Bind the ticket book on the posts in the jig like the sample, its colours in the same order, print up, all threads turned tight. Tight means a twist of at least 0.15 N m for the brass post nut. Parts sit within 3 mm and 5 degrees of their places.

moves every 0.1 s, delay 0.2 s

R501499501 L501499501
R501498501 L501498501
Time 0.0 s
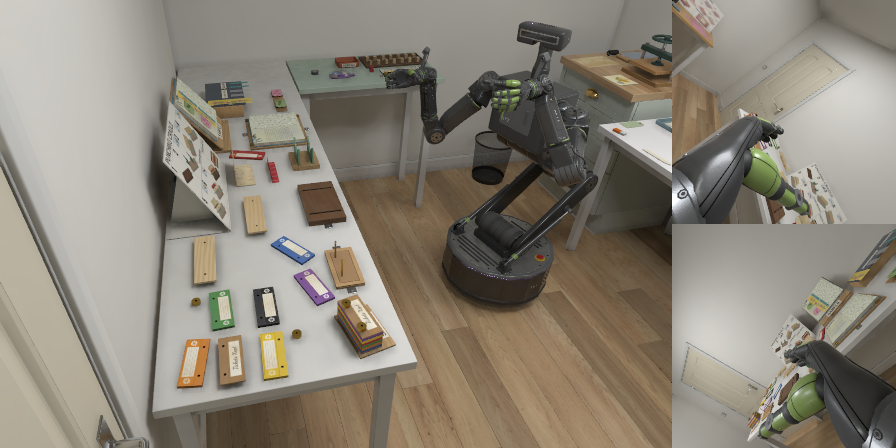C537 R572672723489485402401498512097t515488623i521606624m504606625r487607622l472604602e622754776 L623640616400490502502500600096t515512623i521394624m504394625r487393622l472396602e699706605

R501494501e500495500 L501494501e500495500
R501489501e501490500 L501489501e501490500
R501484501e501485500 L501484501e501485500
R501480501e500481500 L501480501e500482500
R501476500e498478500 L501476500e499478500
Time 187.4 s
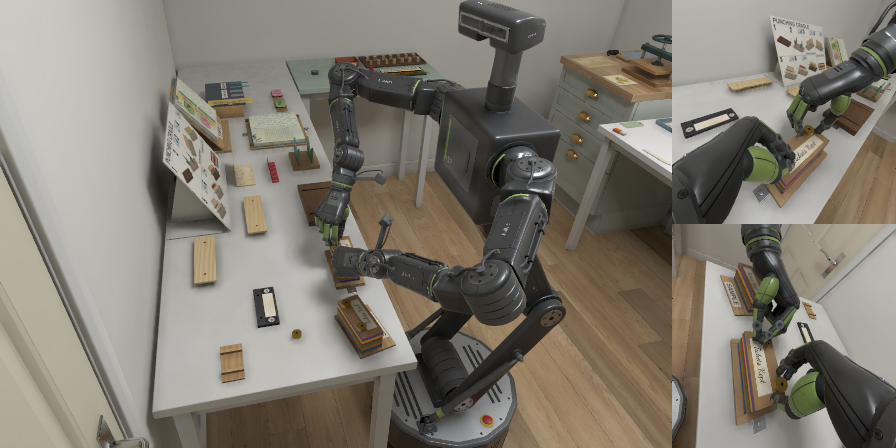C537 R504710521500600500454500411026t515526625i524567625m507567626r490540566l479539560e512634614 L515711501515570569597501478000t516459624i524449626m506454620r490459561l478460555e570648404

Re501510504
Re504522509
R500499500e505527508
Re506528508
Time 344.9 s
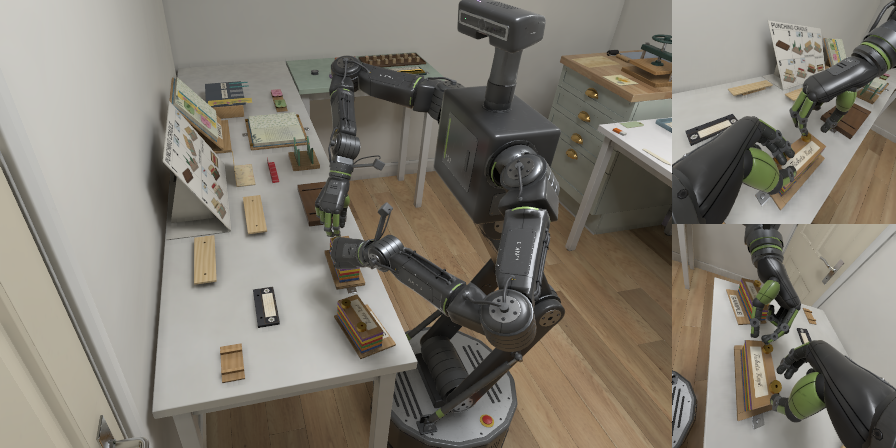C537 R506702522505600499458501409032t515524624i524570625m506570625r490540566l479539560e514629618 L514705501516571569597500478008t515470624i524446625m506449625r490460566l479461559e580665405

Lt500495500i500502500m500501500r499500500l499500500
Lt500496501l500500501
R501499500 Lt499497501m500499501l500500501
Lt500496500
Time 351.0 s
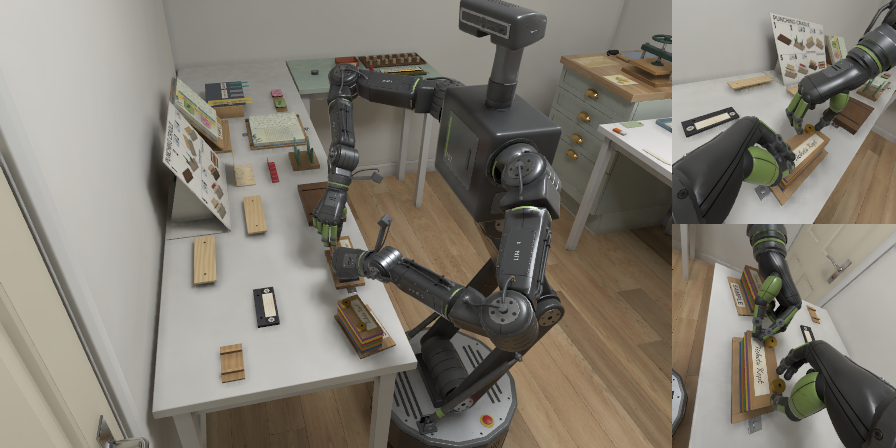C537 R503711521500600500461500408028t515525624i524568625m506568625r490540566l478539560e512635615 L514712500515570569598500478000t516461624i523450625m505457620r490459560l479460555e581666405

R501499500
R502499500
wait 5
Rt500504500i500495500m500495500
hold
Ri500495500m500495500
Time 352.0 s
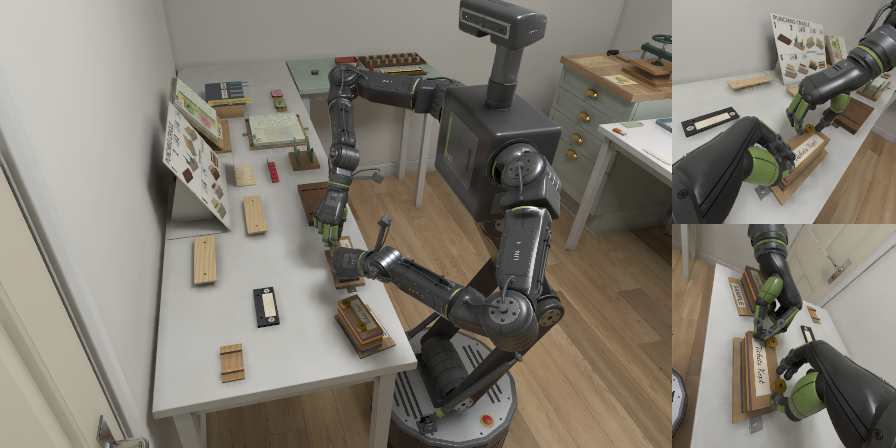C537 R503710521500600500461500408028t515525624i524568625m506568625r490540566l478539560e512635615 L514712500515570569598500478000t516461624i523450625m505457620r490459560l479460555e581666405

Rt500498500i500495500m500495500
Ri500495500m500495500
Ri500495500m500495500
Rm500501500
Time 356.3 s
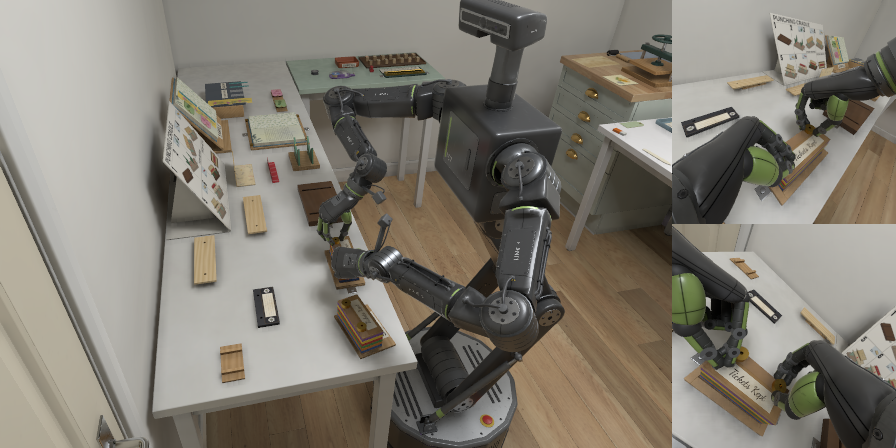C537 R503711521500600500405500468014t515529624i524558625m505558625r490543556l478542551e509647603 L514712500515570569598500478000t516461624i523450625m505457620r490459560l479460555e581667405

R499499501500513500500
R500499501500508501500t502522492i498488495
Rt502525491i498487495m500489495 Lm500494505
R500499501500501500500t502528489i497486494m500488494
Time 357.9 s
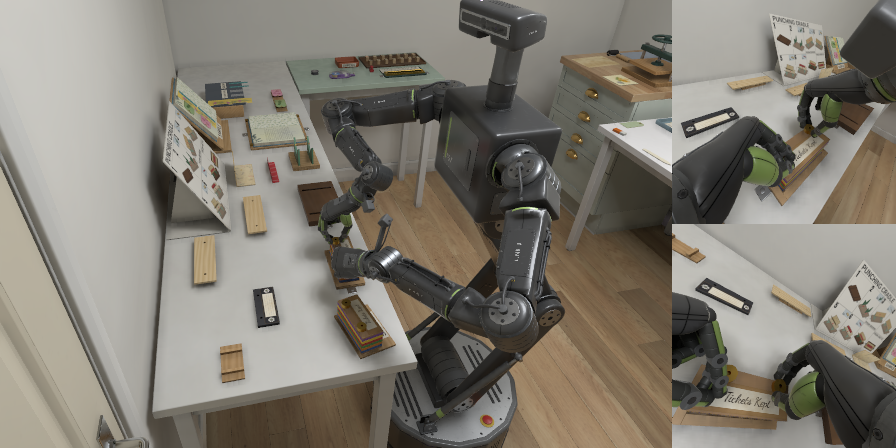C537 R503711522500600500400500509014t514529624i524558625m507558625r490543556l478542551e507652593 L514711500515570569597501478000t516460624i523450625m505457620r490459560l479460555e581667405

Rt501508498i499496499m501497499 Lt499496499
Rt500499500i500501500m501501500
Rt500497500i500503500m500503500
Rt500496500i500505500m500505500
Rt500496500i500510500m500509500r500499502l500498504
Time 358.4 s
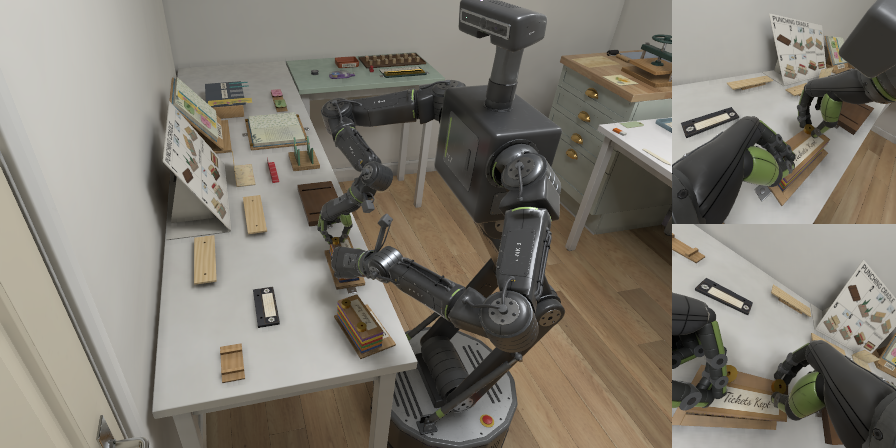C537 R503711522500600500400500509018t514527624i524559625m506559625r490543556l478542551e507652593 L514711500515570569598501478000t516460624i523450625m505457620r490459560l479460555e581667405

Rt500498500i500507500m500507500r500498506l500499503
Rt501502500r500499504l501498506
Rl501499504
Rr500500502l500500503
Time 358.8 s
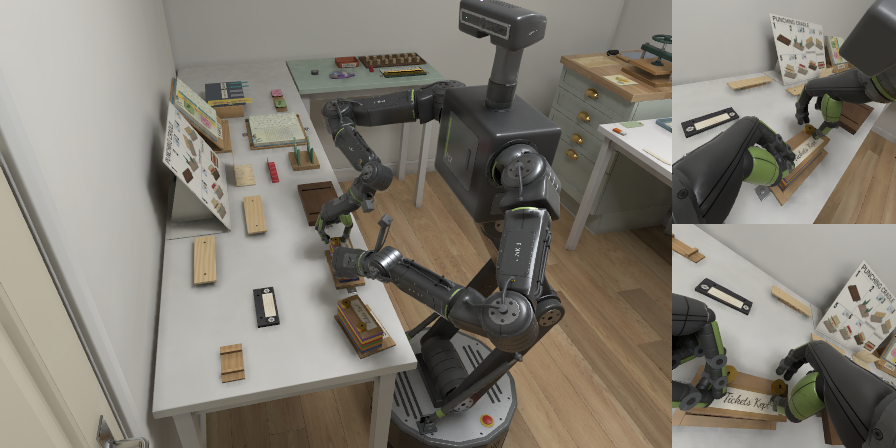C537 R503710522500600500400500509030t514523624i524567625m506567625r490541560l478540554e507652593 L514711500515570569598501478000t516460624i523450625m505457620r490459560l479460555e581667405

Rl500500502
Rr500500502
Rm500499500r500500502
Rt500501500r500500502l501500501
R501499500r500500502
R502499499500496500500
R502500499500478500500r500499501
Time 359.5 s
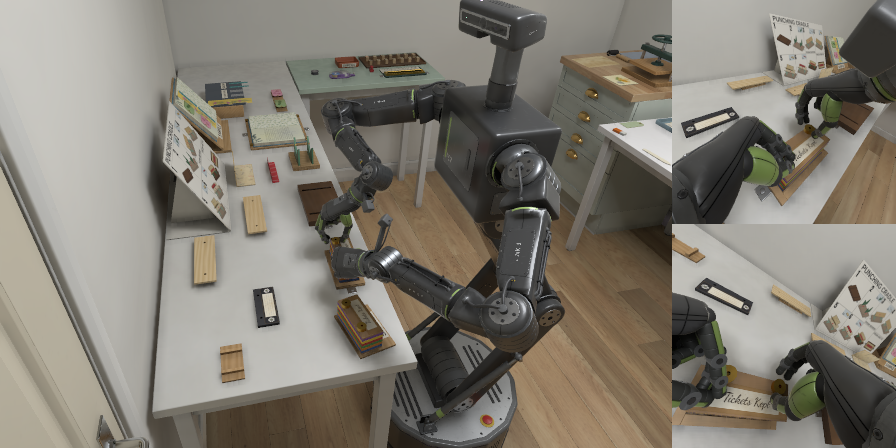C537 R503711522500600500400500509027t515526624i524568625m506567625r490541564l478539559e507652593 L514711500515570569598501478000t516460624i523450625m505457620r490459560l479460555e581667405

R501500501500459500500r500499501e504481537
R501499502500449500500
R501499501500447500500
R502499501500449500500e510477534
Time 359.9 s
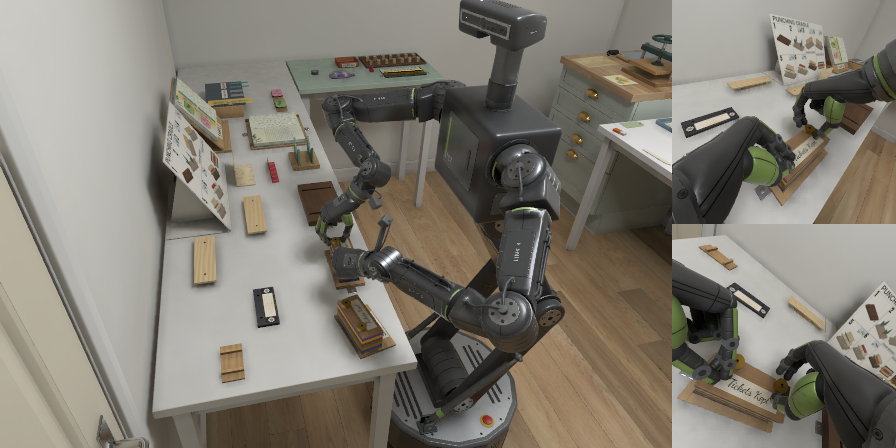C537 R504711521500600500405500469027t515526624i524568625m506567625r490540566l479539559e509646605 L514711500515570569597501478000t516460624i523450625m505457620r490459560l479460555e581667405

R502499501499451500500
R501499500499459500500e503467508
R500499500499470499500
R500499500500476499500
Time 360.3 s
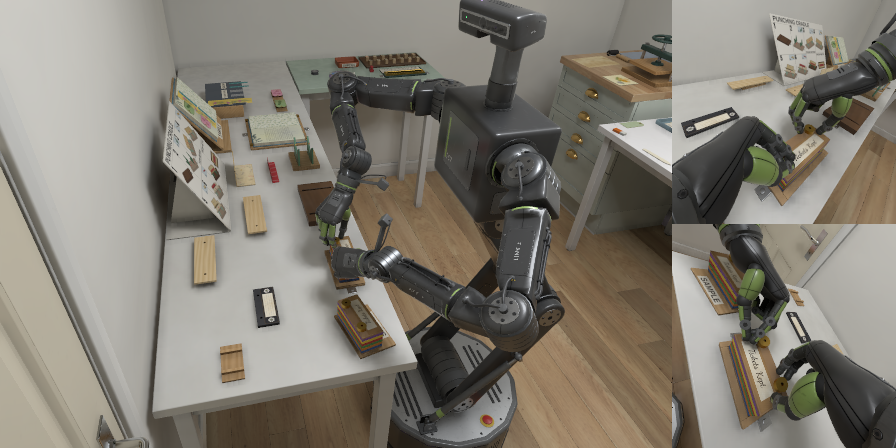C537 R504711522500600501444501417027t515526624i524568625m506567625r490540566l479539559e512639615 L514711500515571569598501478000t516460624i523450625m505457620r490459560l479460555e581667405

R500499500500477499500
R499499501500477500500
R499499500499478501500e499501498
R500499500499478500500e500523507
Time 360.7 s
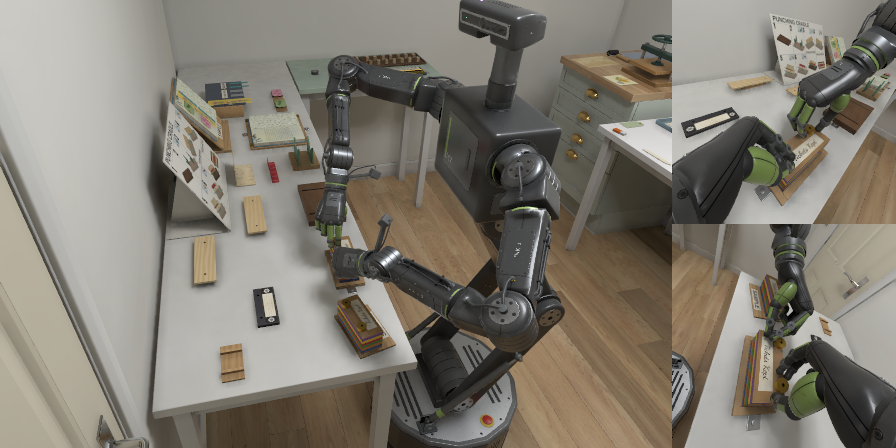C537 R504711522500600501486501401026t515526624i524568625m506567625r490540566l479539559e511624610 L514711500515570569598501478000t516460624i523450625m505457620r490459560l479460555e581667405

R501500501500478500500e500533507
R501500501500478500500e500532503
R501500500500472500500e499533496
R501500500500461500500 Lt500496499
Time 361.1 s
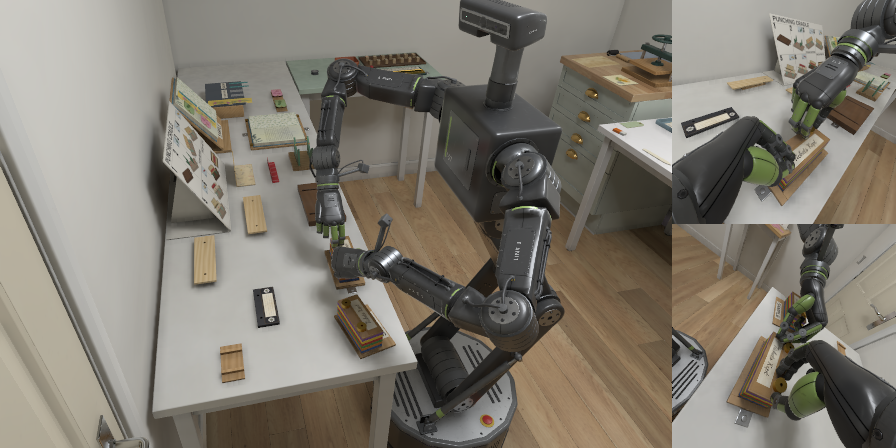C537 R504711521500600500514500401026t515526624i524568625m506567625r490540566l479539559e511632612 L514711500515571569598500478000t516460624i523450625m505457620r490459560l479460555e581666405

R500499500500452500500
R500500500500448500500
R500499500500447500500e490506454
R500499501500447500500
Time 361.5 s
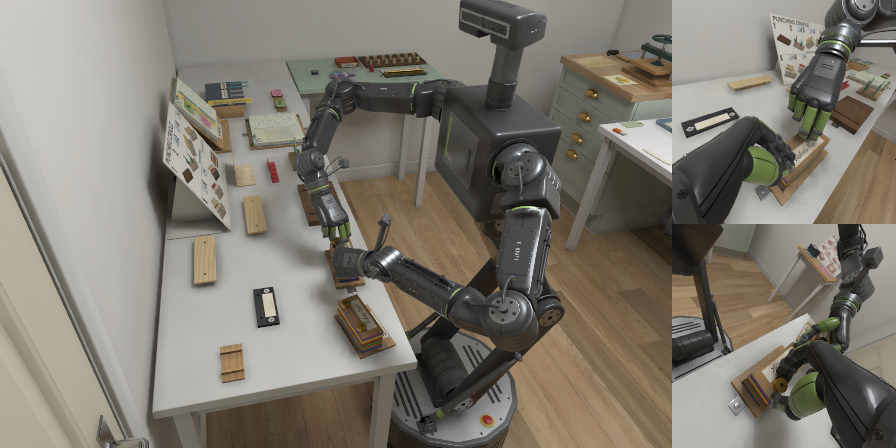C537 R504711522500600500563500422026t515527624i524568625m506567625r490540566l479539559e509644606 L514712500515571569598501478000t516460624i523450625m505457620r490459560l479460555e581667405

R500499501500447501500e494497451
R500500501501447501500e497491452
R499499501501446501500
R498499501501446501500e502491460
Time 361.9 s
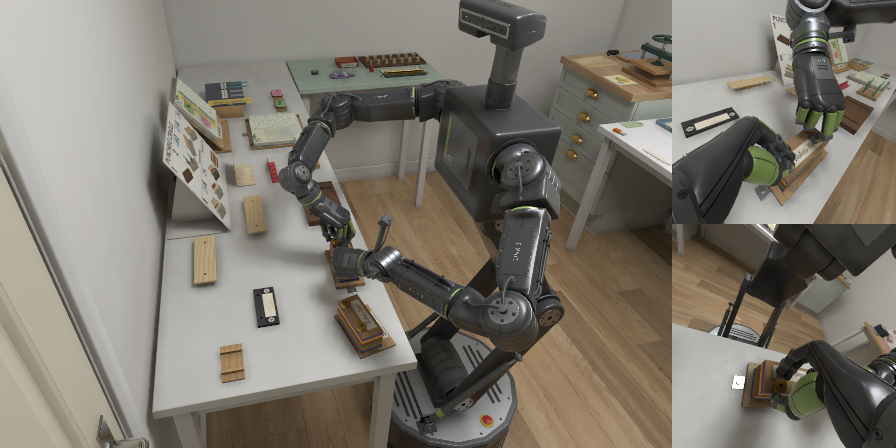C537 R504711522501600499599499490026t515526624i524568625m506567625r490540566l479539559e505646587 L514712500515570569598501478000t516460624i523450625m505457620r490459560l479460555e581667405

R499500501501455501500
R499499501500476501500
hold
hold
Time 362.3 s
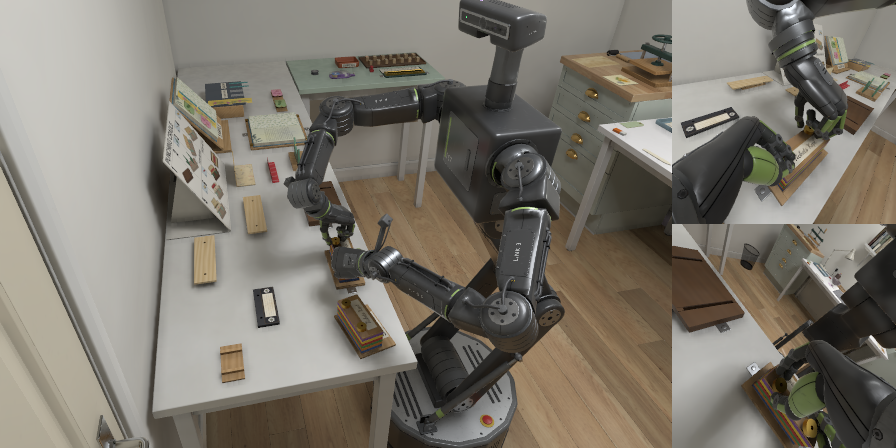C537 R504711521500600500577500564026t515526624i524568625m506567625r490540566l479539559e506642570 L514711500515570569597501478000t516460624i523450625m505457620r490459560l479460555e581667405

hold
hold
R502500500t500502500i500497500m500497500
Rt500504500i500495500m500496500
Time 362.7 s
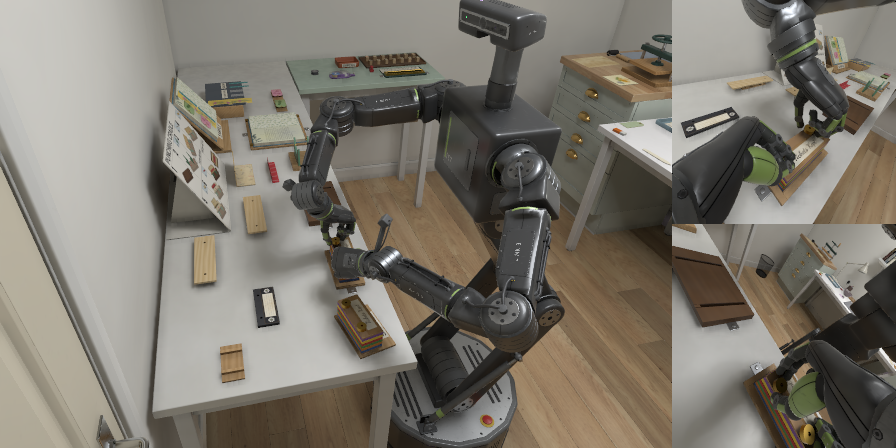C537 R504710522500600500575500566026t515526624i524568625m506567625r490540566l479539559e506642570 L514711500515570569598501478000t516460624i523450625m505457620r490459560l479460555e581667405

Rm500495500
R501499501500504500500t500499500i500495500m500495500
R501499501500522500500i500495500m500495500
R501500501500542500500i500495500m499500500e498505525
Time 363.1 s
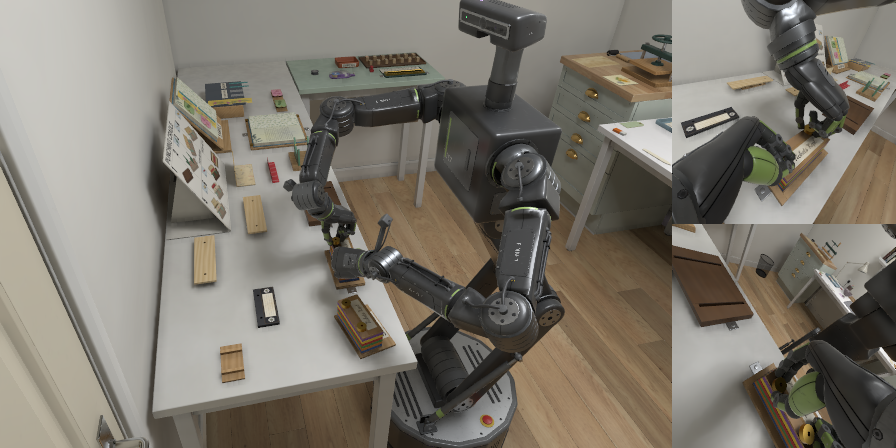C537 R504711521500600500576500565020t515528624i524563625m506562625r490540566l479539559e506642570 L514711500515570569598501478000t516460624i523450625m505457620r490459560l479460555e581667405

R500500501500552500500t500503500i499499500m500500499
R500500501499554500500t500508499i499498499m500498499r500500498l500500499e499502542
R501499501499554500500t501511497i499497498m500495498r500500497l500500497
R501499500500553500500t501511497i499496498m500495498r500500497l501500497e505499549 Lm501493505
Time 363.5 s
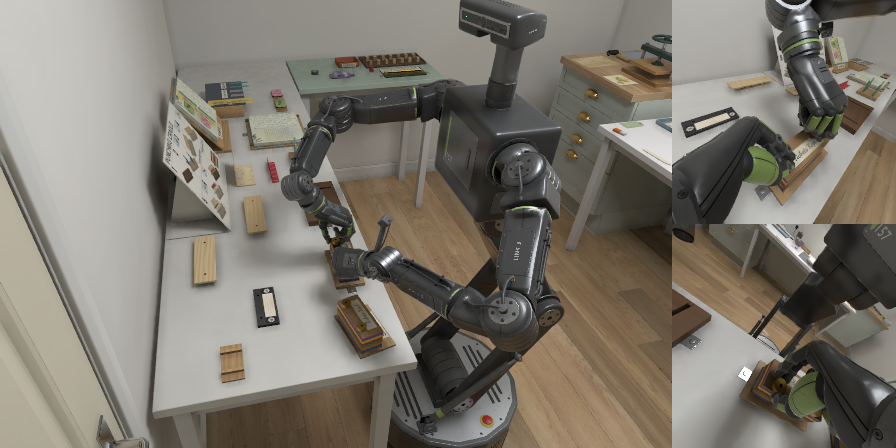C537 R504711521500600500600500509019t515527624i524560626m506561625r490540566l479539559e505644579 L514712500515570569598500478000t516460624i523450625m505457620r490459560l479460555e581666405

R501499500500553500500i499496498m500495498r500500497
R501499500499553500500i499496499r500500497l501501498e510493547
R501499500499552500500t503510498r500500497l500500498
R501499500499551500500r500500497l500500498e509478531 Lt499496499
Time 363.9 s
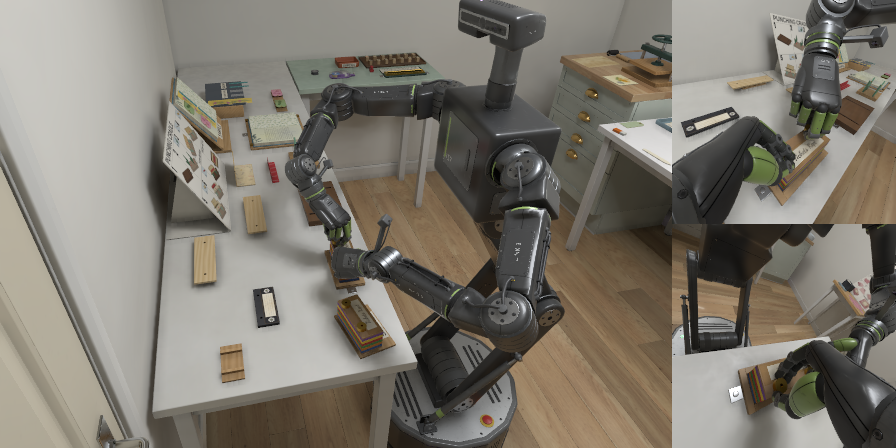C537 R504711521500600501576501435016t514529624i524559625m506560625r490540562l479539556e507644599 L514712500515570569598500478000t516460624i523450625m505457620r490459560l479460555e581667405

R501499500499540500500m499494498r500501497l500500498
R502499501500529500500e503475508
R502499500500523500500r500501498l500501498
R501499500500522500500e500473495
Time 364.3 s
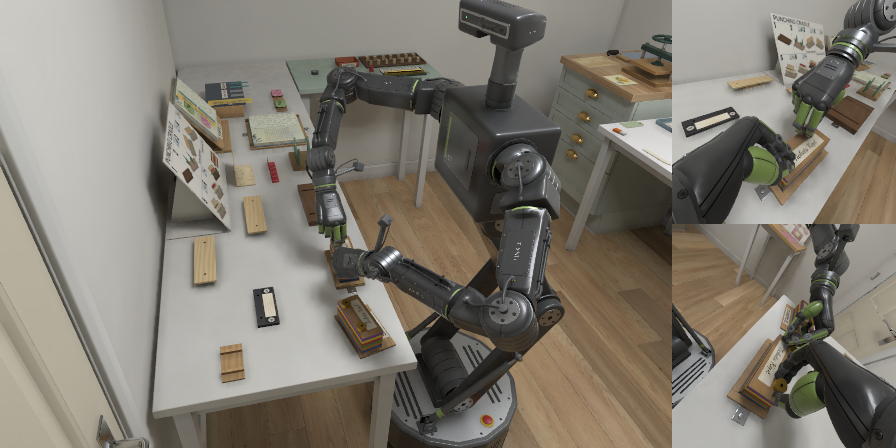C537 R504711521500600500515500401016t514530624i524559625m506561625r490541558l479540553e511634613 L514712500515570569598500478000t516460624i523450625m505457620r490459560l479460555e581667405

R502500501501521500500
R502500501501522500500r500501499l500501499
R502499501501523500500
R501499501500524501500
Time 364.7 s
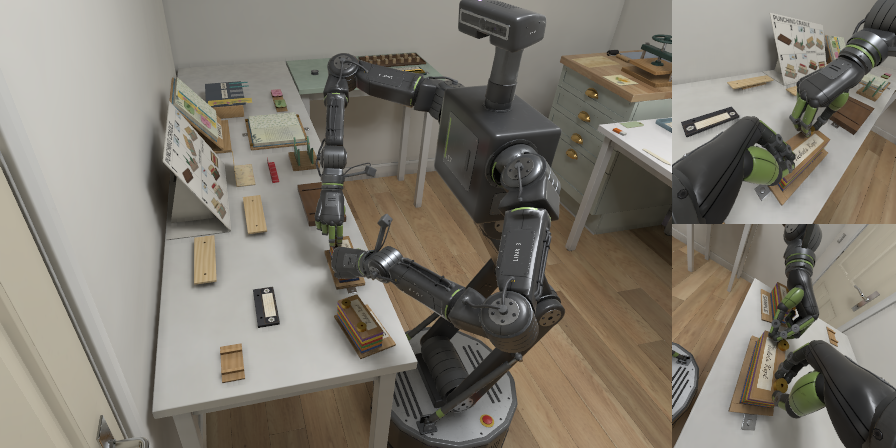C537 R504711521500600500487500401016t514530624i523559625m505561625r490541557l478541552e511626611 L514712500515570569598500478000t516460624i523450625m505457620r490459560l479460555e581667405

R501499500500525501500m500493497r499501499
R500500501501533501500
R499500501501544501500i500498499m500491496e495527486
R498499501501552501500
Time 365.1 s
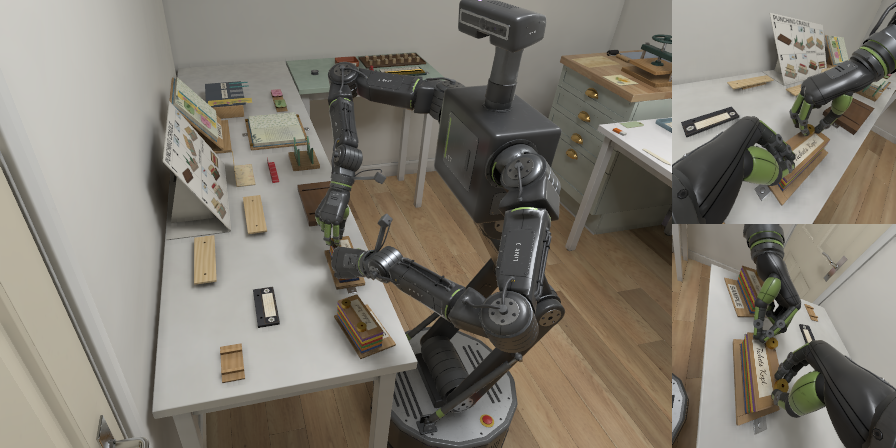C537 R504710521501600499452500412015t516531624i523558625m506563626r490542556l478541551e512634615 L514712500515570569598500478000t516460624i523450625m505457620r490459560l479460555e581667405

R498499501501554501500e489523459
R499499501501555501500t500506498m500490495r500501500
R499499502501554501500t499506498m500490496e493522450
R500499502501541501500t500503499i500499499m500495498
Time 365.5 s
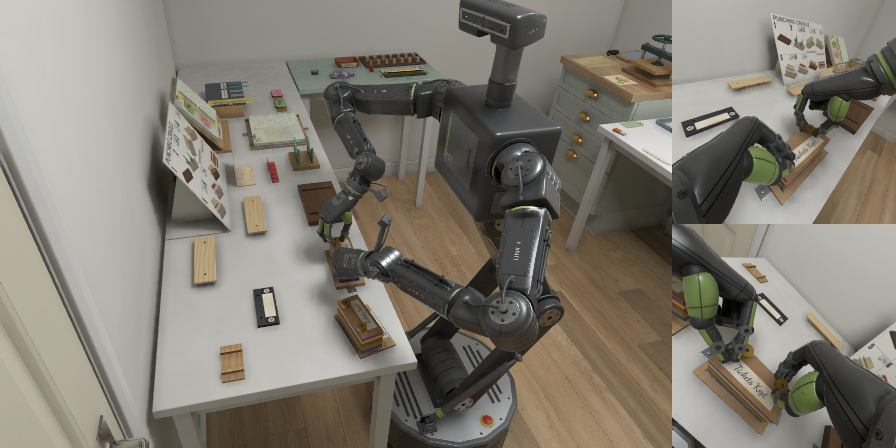C537 R504711521501600499405501469015t517532624i524559625m506563626r490542556l478541551e509644605 L514712500515570569598500478000t516460624i523450625m505457620r490459560l479460555e581666405

R501499502502519501500t500501500i500501500m500501500r500499500
Rt500498500i500503500m500503500
R500499502501501501500t500496500i500504500m499504500
R500499502
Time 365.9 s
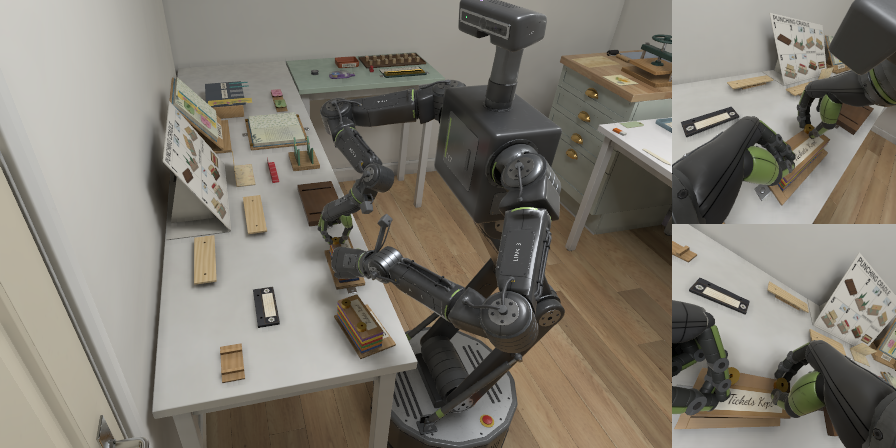C537 R504711521500600499401500516017t517531624i524561625m506564626r490542556l478541551e507651591 L514712500516570569598500478000t516460624i523450625m505457620r490459560l479460555e581667405

Rt500498500m500502500
Ri500501500
Ri500501500m500501500
R500499500500499500500t499499501i500503501m500501500r500498502l501498502
R500499500500486500500r500499506l501498505
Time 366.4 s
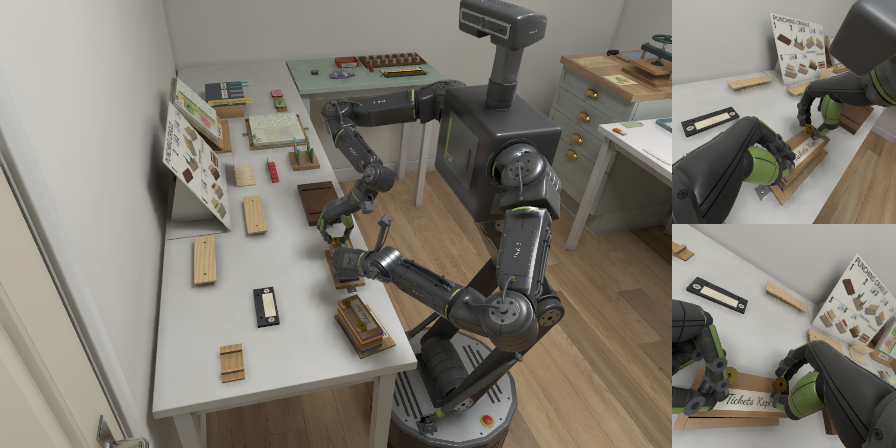C537 R504711522500600500401500516024t517527624i524564625m506568626r490542556l478541551e507652590 L514712500515570569598500478000t516460624i523450625m505457620r490459560l479460555e581667405

R500499500500466500500t499499500i499502500r500499505l501498505e501482529
R501500501501453500500i499501500l500500503
R501500502500449500500r500500502l500500502
R501499501500449500500i500501500r500500502l500500502e510478543
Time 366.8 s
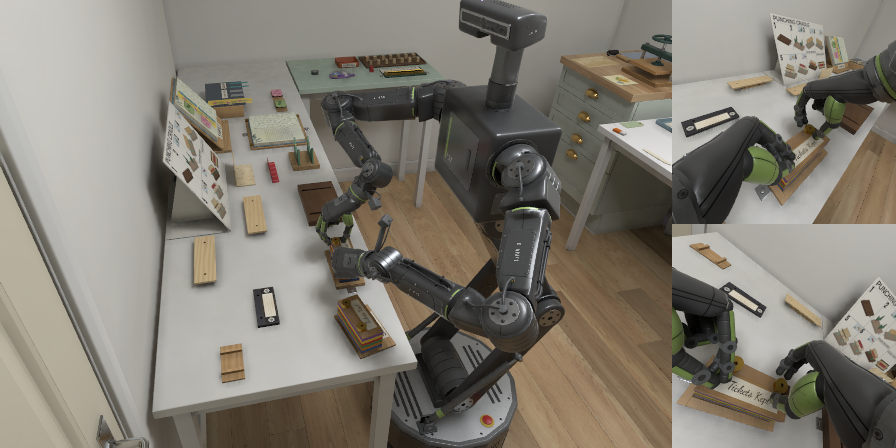C537 R504711521500600500401500483027t516526625i524567625m506569626r490541561l479539556e507648596 L514712500515570569598500478000t516460624i523450625m505457620r490459560l479460555e581667405

R501499501500448500500r500500502
R501499501500453499500m501500499r500500502l501500502
R501499501499460499500r500500502e503470506
R501500500499466499500r500500502e499463493
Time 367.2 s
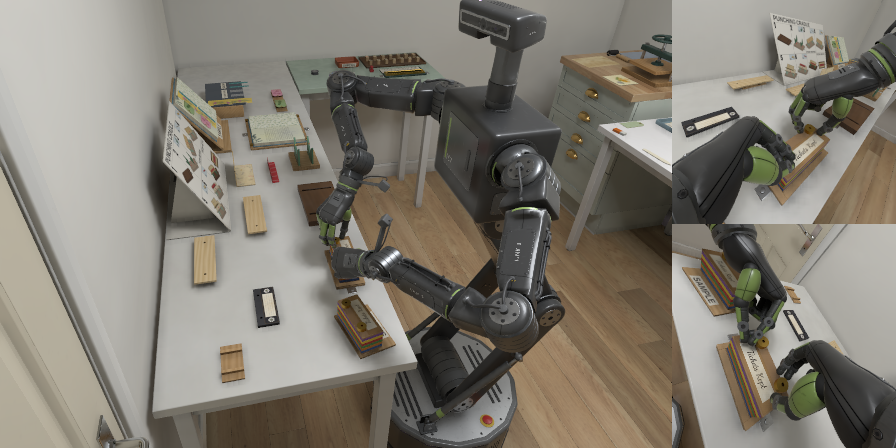C537 R504711522500600501440501420028t516526624i523568625m506569626r490540564l478539558e511639612 L514712500515570569598500478000t516460624i523450625m505457620r490459560l479460555e581667405

R500500500499470499500e497459481
R500500501500476500500
R498499500500481501500t499499500e498492492
R499500500500482500500e499519506
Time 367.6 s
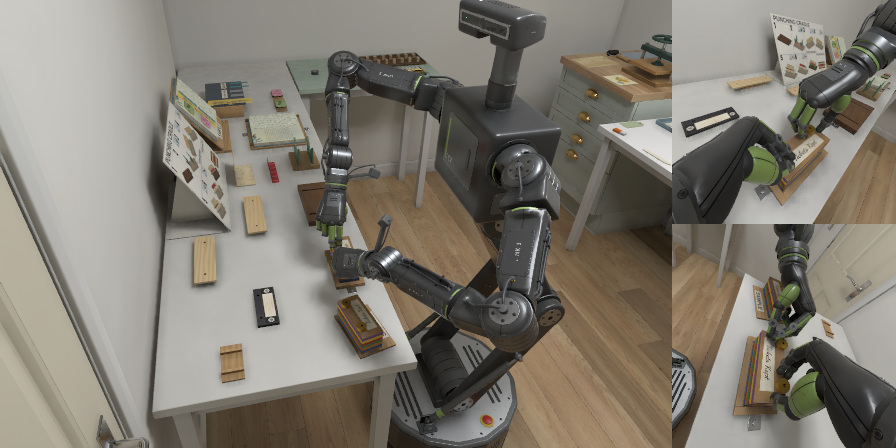C537 R505711522500600500485500401028t516526624i523568625m507568625r490540566l479539559e511624610 L515712500515570569598500478000t516460624i523450625m505457620r490459560l479460555e581667405

R500499501499481500500e500531511
R501499501499481500500e501531510
R501499501500488500500
R501500501500495500500
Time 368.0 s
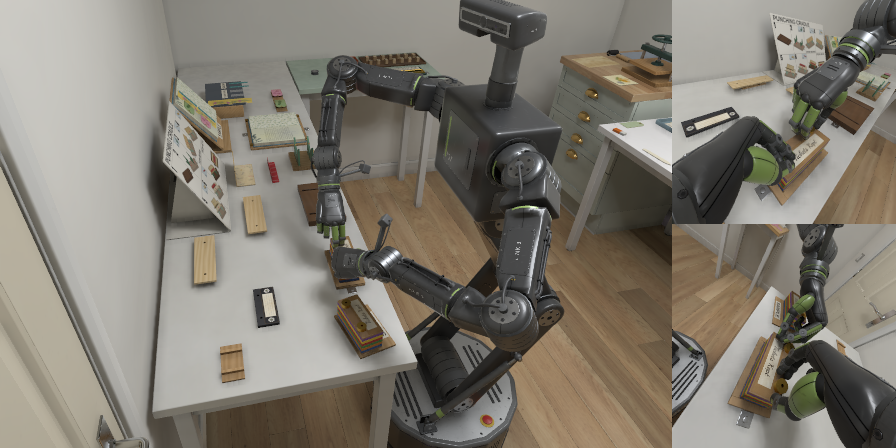C537 R504710521500600500512500401028t515525624i523568625m507568625r490540566l479539559e511627611 L514712500516570569598500478000t516460624i523450625m505457620r490459560l479460555e581666405

hold
hold
R499499499
hold
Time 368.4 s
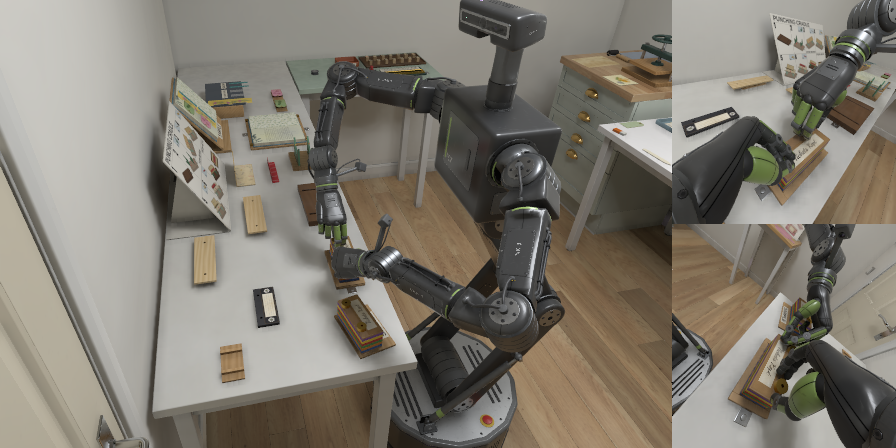C537 R504711521500600500520500402028t515525624i523568625m507568625r490540566l479539559e511632612 L514712500515570569598500478000t516460624i523450625m505457620r490459560l479460555e581667405

R499499499
hold
R500499500
hold
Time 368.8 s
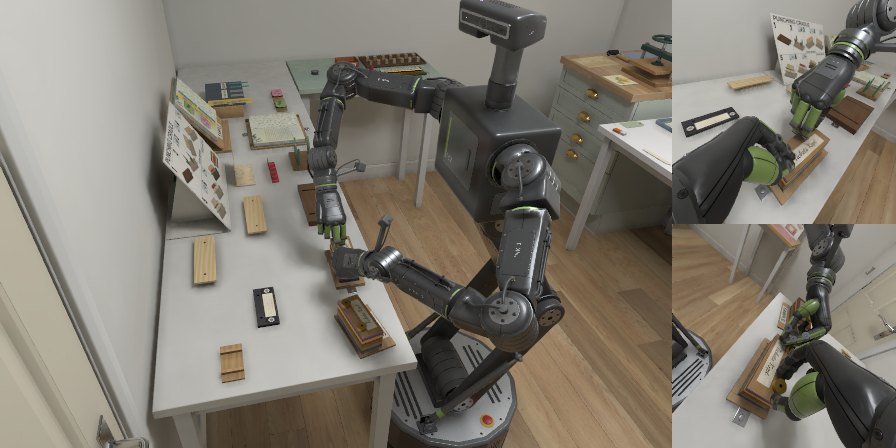C537 R504710521500600500520500402028t515525624i523568625m507568625r490540566l479539559e511632612 L514712500515570569598500478000t516460624i523450625m505457620r490459560l479460555e581667405

hold
hold
R499499501
hold
hold
R501500500
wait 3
Rt500504500i500496500m500496500
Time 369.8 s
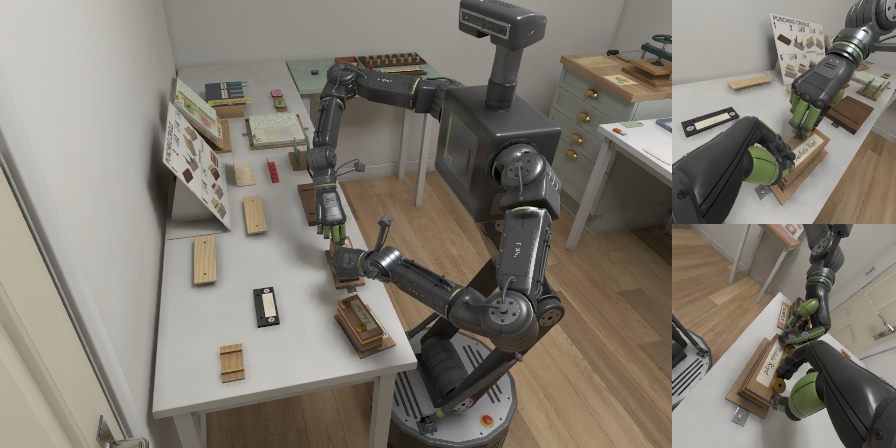C537 R503710521500600500520500402028t515525624i523568625m507568625r490540566l479539559e511633612 L514712500515570569598500478000t516460624i523450625m505457620r490459560l479460555e581667405

hold
R500499500500501500500t500504500i500496500m500496500
Rt500499500i500496500m500496500 Lm500493505
Ri500496500m500496500
Ri500496500m500496500
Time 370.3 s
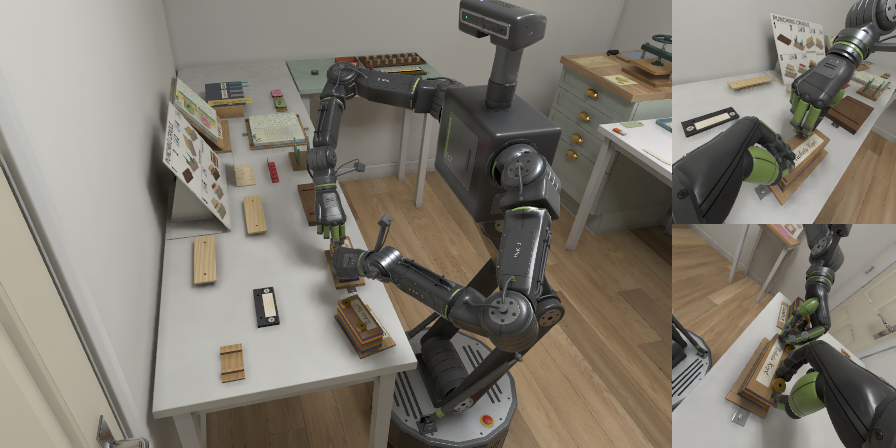C537 R503710521500600500519500402022t515528624i524564625m507564625r490540566l479539559e511632612 L514712500515570569598500478000t516460624i523450625m505457620r490459560l479460555e581667405

Ri500496500m500496500
R500500501500501500500i500501500m500496500
R500500501500509500500t500502500i500499500m499500500
R500500501501517500500t501508499i499497499m499498499r500500499e500476496
R501500501501521500500t501513497i499493498m499495497r500500497l500500498
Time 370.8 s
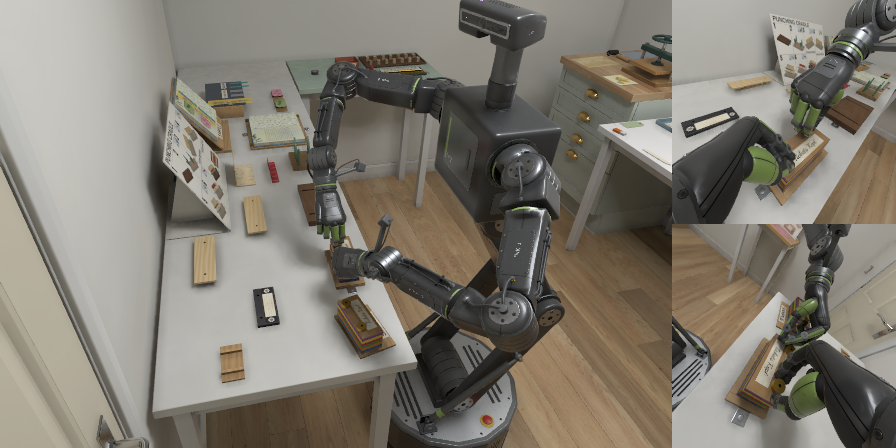C537 R503710521500600500517500401019t515526624i524561625m507559626r490540566l479539559e511631612 L514712500515570569598501478000t516460624i523450625m505457619r490459560l479460555e581667405

R501499501500522500500t501511497e501487498
R501499500499522500500t501509498m500495498r500500497l501500497e503515512
R501499500499523500500t502510497r500500497e504531518
R500499500500526500500t503513497i499494498m500494498l501501498
